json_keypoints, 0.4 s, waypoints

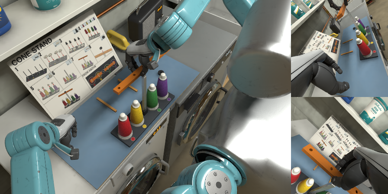R 416 29 298, 0 0 -100, 100 0 0, 17, tips 15 32 124, 21 64 125, 4 64 125. L 443 312 214, 0 0 -100, -57 82 0, 15, tips 15 -26 125, 15 -68 125, 6 -43 74. Base. Camera 64 435 859, 38 -47 -79, -78 -62 0
{"right": {"points": [416.0, 29.3, 418.0, 397.7, 29.5, 298.0, 434.4, 29.4, 298.0], "thumb": [15.2, 32.3, 123.8], "index": [21.4, 63.6, 125.1], "middle": [3.7, 64.4, 124.8]}, "left": {"points": [443.7, 311.2, 333.9, 433.4, 326.1, 214.0, 453.5, 297.2, 213.8], "thumb": [15.2, -25.5, 124.6], "index": [15.2, -68.0, 125.3], "middle": [6.4, -43.4, 73.9]}, "base": [0.0, 0.0, 0.000]}

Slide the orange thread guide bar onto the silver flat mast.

{"right": {"points": [415.5, 31.4, 416.1, 404.5, 30.8, 296.1, 426.3, 31.1, 296.1], "thumb": [17.0, 48.9, 117.8], "index": [20.7, 52.1, 121.2], "middle": [4.7, 57.4, 121.8]}, "left": {"points": [444.0, 311.4, 333.8, 433.7, 326.3, 213.8, 453.8, 297.3, 213.7], "thumb": [15.0, -25.6, 124.6], "index": [15.0, -67.2, 125.2], "middle": [6.3, -43.6, 73.9]}}
